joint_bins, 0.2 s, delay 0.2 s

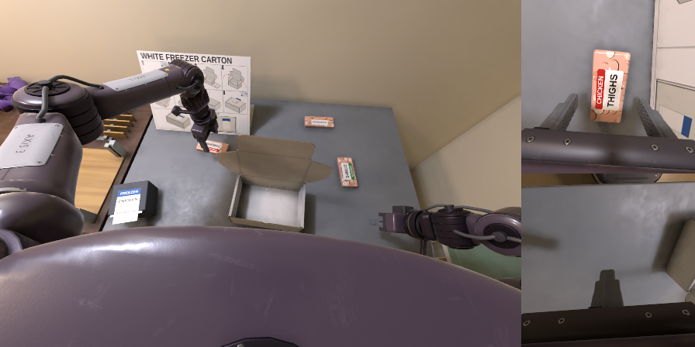R joints 30 105 -77 132 -25 -8 105, 289 -328 102, 26 25 -93, -7 97 25, 0. L joints 76 32 -99 61 -70 -2 19, 573 247 63, 1 0 -100, 99 -17 1, 84. Torso joints 810. Base. Camera 118 5 701, 45 4 -89, 9 -100 0

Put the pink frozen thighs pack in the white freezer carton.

128 128 128 128 128 128 128 0 118 119 125 109 137 131 120 114 128 128 128 128
